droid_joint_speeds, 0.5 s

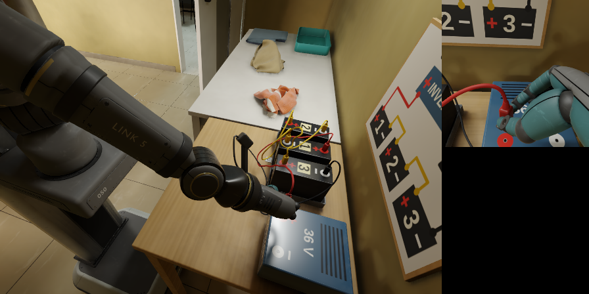R joints 37 36 36 110 -56 -9 79, 590 43 163, 23 62 -75, 93 -36 -1, 1, tips 15 30 104, 13 49 105, 5 38 53. Torso joints 581. Base. Camera 532 -217 545, -22 67 -71, 95 32 2

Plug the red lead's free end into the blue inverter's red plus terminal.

[-0.04, 0.05, -0.06, -0.02, 0.07, -0.09, -0.06, 1.00, -0.005, -0.029, 0.018, -0.006, 0.026, 0.016, 0.000, 0.000, 0.000, -0.001, 0.000, 0.000, 0.000]
